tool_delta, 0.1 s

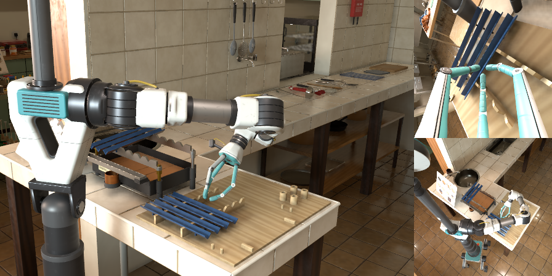R 19 677 1458, -48 70 -53, 47 71 52, 17, tips 0 -15 200, 13 8 200, -13 7 199. Base. Camera 743, 1 31 95, 100 -2 0

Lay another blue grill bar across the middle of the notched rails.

R500502502499500500499i500500500m500500500 B500500500
